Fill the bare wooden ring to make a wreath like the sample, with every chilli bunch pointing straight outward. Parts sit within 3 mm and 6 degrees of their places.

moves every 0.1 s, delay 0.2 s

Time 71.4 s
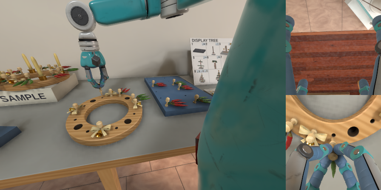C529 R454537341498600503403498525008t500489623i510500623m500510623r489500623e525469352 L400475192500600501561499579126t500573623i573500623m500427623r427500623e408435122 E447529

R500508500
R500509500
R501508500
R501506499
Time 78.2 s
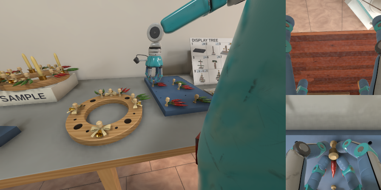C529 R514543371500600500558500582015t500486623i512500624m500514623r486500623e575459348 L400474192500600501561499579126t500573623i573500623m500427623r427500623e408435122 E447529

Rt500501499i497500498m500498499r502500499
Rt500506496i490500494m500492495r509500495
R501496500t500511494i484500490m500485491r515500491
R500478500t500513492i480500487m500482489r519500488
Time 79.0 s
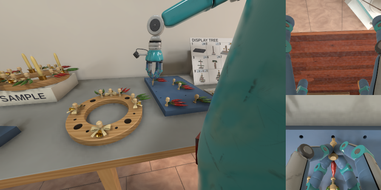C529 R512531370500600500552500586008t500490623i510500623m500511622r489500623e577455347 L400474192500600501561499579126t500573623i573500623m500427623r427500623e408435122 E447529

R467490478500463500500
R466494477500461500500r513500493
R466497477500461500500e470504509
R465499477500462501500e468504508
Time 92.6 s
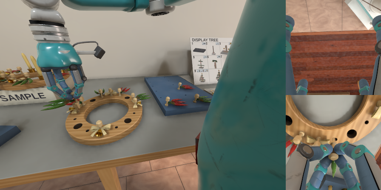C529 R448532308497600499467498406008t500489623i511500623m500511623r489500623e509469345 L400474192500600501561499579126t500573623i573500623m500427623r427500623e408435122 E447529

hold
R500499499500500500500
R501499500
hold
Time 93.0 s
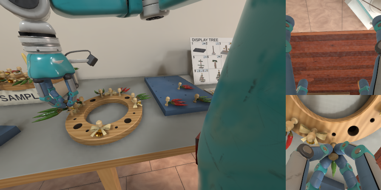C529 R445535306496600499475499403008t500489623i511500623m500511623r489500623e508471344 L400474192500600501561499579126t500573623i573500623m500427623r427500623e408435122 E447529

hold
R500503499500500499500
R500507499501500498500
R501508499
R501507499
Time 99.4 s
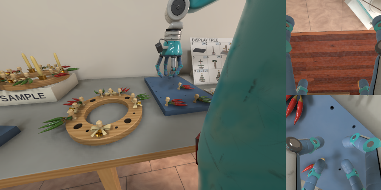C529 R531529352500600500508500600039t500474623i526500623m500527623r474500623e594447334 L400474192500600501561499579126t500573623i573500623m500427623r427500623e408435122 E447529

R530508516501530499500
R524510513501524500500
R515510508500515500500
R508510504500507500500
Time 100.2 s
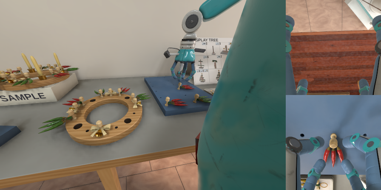C529 R546536361500600500558500582039t500474623i526500623m500527623r474500623e599444329 L400474192500600501561499579126t500573623i573500623m500427623r427500623e408435122 E447529

R500503500t500504500i496500500m500495500r505500500
R499508500
R500512499t500504500i495500500m500495500r506500500
R500512499t500504500i495500500m500494500r506500500
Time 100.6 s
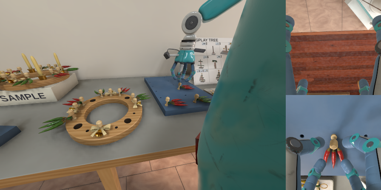C529 R546539360500600500558500582032t500477623i524500623m500523623r477500623e598445330 L400474192500600501561499579126t500573623i573500623m500427623r427500623e408435122 E447529

R500510500t500504500i495500500m500494500r506500500
R501507500t500504500i495500500m500494500r506500500
Rt500504500i495500500m500494499r506500499
Rt500504500i495500500m500494499r506500499
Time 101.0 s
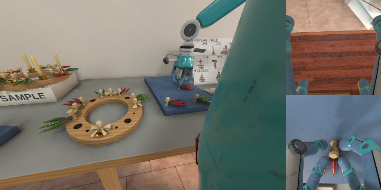C529 R546543360500600499557500582023t500481623i519500623m500517624r483500624e596446332 L400474192500600501561499579126t500573623i573500623m500427623r427500623e408435122 E447529

Rt500504500i495500500m500495500r506500500
R500499500t500504500i495500500m500495500
Rt500504500i495500500m500495500r505500500
Rt500505501i499500500m500499500r501500500
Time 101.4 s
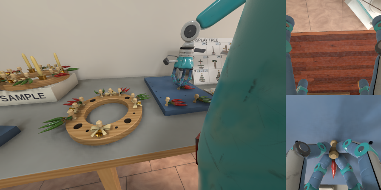C529 R546543360500600500558500582012t500486623i514500624m500512623r489500624e596446332 L400474192500600501561499579126t500573623i573500623m500427623r427500623e408435122 E447529

Rt500502498i494500497m500495497r506500497
Rt500507496i487500493m500488493r513500493
R500496500t500511492i481500488m500481488r519500488
R500477500r519500488
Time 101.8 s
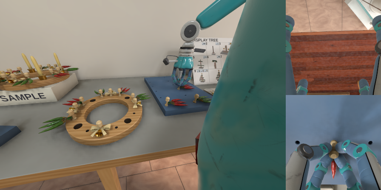C529 R546543360500600500558500582009t500488623i512500623m500510623r490500623e596446332 L400474192500600501561499579126t500573623i573500623m500427623r427500623e408435122 E447529

R498458499500498500500e513491485
R491459492500487500500i482500490m500483490e511495488
R483472486500474500500i483500490
R477484481500465500500
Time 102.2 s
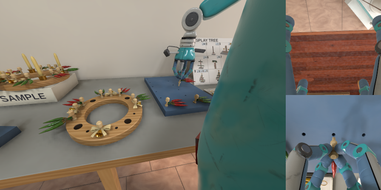C529 R543529358500600500546500589008t500488622i512500623m500510623r491500623e600444327 L400475192500600501561499579126t500573623i573500623m500427623r427500623e408435122 E447529

R472490478500460500500
R471494477500458500500
R472497477500458500500
R472499477500458500500
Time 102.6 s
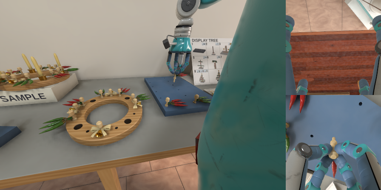C529 R533526350500600500495500600008t500488622i512500623m500510623r491500623e597445331 L400474192500600501561499579126t500573623i573500623m500427623r427500623e408435122 E447529

R471499477499458501500
R471499477499458501500
R472500477500458500500
R472500477500458500500
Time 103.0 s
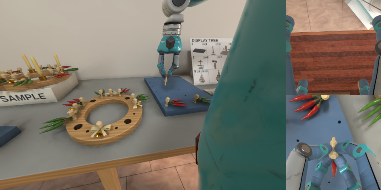C529 R519526339500600500431500572008t500488622i512500623m500510623r491500623e589449339 L400474192500600501561499579126t500573623i573500623m500427623r427500623e408435122 E447529

R472500476500458500500e468509519
R471500477500458500500
R471500477500458500500
R472500477499458500500
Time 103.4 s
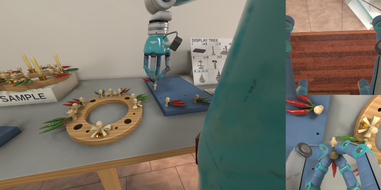C529 R507526330500600501403500524008t500488622i512500623m500510623r491500623e575454347 L400474192500600501561499579126t500573623i573500623m500427623r427500623e408435122 E447529

R472499477499458501500
R472499477500458501500
R472500477500458500500e456508506
R472500477500458500500e455508503
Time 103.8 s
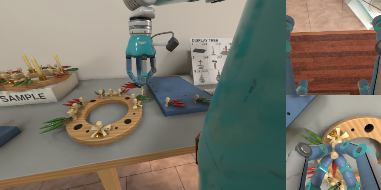C529 R495527321500600501408500461008t500488622i512500623m500510623r491500623e558459353 L400474192500600501561499579126t500573623i573500623m500427623r427500623e408435122 E447529

R472501476500458500500e456508501
R472501476500458500500e456508498
R472501477500458500500e459507496
R472502477500458500500e459508493
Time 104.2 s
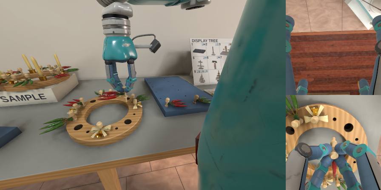C529 R482528310500600501449501414008t500488622i512500623m500510623r491500623e538462354 L400475192500600501561499579126t500573623i573500623m500427623r427500623e408435122 E447529

R472503477500458501500e460508490
R473504478500459501500e462506489
R475506479500461500500
R478508482500467500500
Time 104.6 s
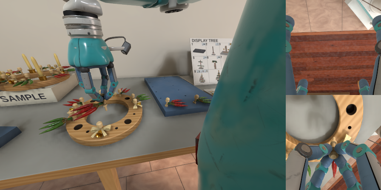C529 R469529301500600501510501400008t500488622i512500623m500510623r491500623e521465350 L400475192500600501561499579126t500573623i573500623m500427623r427500623e408435122 E447529

R483510486500474500500
R489511491500483500500
R495510494499491500500
R498506497499496501500
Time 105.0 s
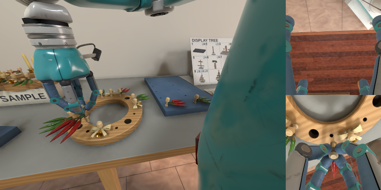C529 R461534295500600501548501412008t500488622i512500623m500510623r491500623e510469346 L400474192500600501561499579126t500573623i573500623m500427623r427500623e408435122 E447529

R500501499500499501500
hold
hold
R501503501499500500500
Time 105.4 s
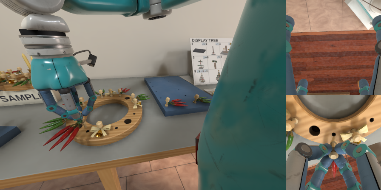C529 R461536294500600501551501414008t500488622i512500623m500510623r491500623e510470345 L400474192500600501561499579126t500573623i573500623m500427623r427500623e408435122 E447529

R501507501498500500500
R501508501498500501500
R501507500
R501508499
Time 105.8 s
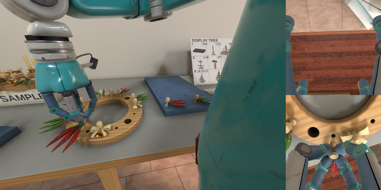C529 R461539294499600499551499414008t500488622i512500623m500510623r491500623e511472346 L400474192500600501561499579126t500573623i573500623m500427623r427500623e408435122 E447529

R500509499
R500508499
R501506499
R501503500
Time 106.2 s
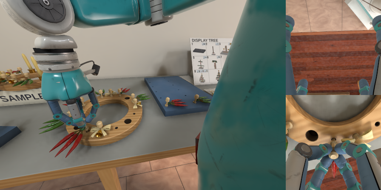C529 R461542294499600499551499414008t500488622i512500623m500510623r491500623e511475346 L400474192500600501561499579126t500573623i573500623m500427623r427500623e408435122 E447529

hold
hold
hold
Rt500505498i491500496m500491496r510500495
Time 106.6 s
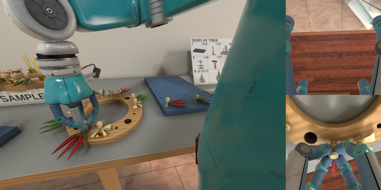C529 R461544294499600499551499414009t500488622i512500623m500510623r491500623e511475346 L400474192500600501561499579126t500573623i573500623m500427623r427500623e408435122 E447529

Rt500501500i499500500m500499500r501500500
Rt500499500i501500500m500501500r499500500
Rt500497499i502500499m500502499r497500499
Rt500496499i503500499m500503499r497500499
Rt500492500i508500500m500510500r489500500
Rt500489501i512500500m500514500r485500500
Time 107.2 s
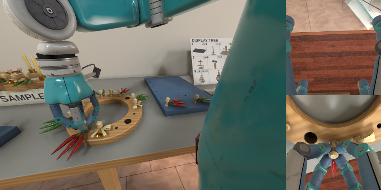C529 R461544294499600499551499414014t500485622i514500623m500512623r488500623e511475346 L400474192500600501561499579126t500573623i573500623m500427623r427500623e408435122 E447529

hold
Ri507500500
hold
Rt500499500
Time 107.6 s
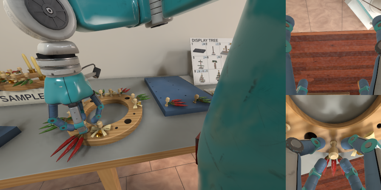C529 R461544294499600499551499414037t500474623i525500623m500525623r474500623e511475346 L400474192500600501561499579126t500573623i573500623m500427623r427500623e408435122 E447529

R500498499
R500495499
R501492500
R501490500500500499500
R501487500501500499500
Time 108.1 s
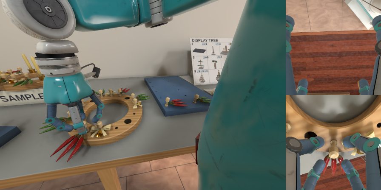C529 R461542294499600499551500414039t500473623i527500623m500526623r473500623e511474346 L400474192500600501561499579126t500573623i573500623m500427623r427500623e408435122 E447529

R500486499502500499500
R500488499
R500492500
hold
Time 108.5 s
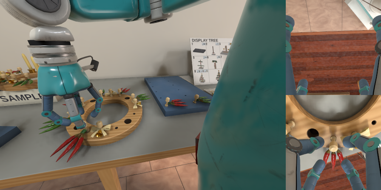C529 R461538294500600500551500414039t500473623i527500623m500526623r473500623e510471345 L400474192500600501561499579126t500573623i573500623m500427623r427500623e408435122 E447529

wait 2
R501499499
R501498500500501500500
R502492501500503500500
R503484504500507500500
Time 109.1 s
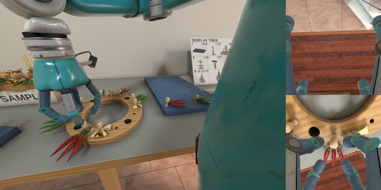C529 R461536294500600500551500414039t500473623i527500623m500526623r473500623e510471346 L400474192500600501561499579126t500573623i573500623m500427623r427500623e408435122 E447529

R507482511500517500500
R511485518500527500500
R515490523500535500500
R516495526500539500500e527493510
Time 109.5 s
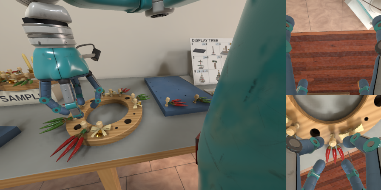C529 R463531298500600500534500406039t500473623i527500623m500526623r473500623e516467348 L400474192500600501561499579126t500573623i573500623m500427623r427500623e408435122 E447529

R515500525500538500500e527495509
R514504523500535500500e525498507
R512509519500530500500
R510512515500523499500
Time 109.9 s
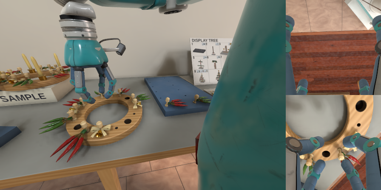C529 R470530310500600500472499404039t500473623i527500623m500526623r473500623e528465352 L400475192500600501561499579126t500573623i573500623m500427623r427500623e408435122 E447529

R506513509500514499500
R503512504501506500500
R501507500501502500500
hold
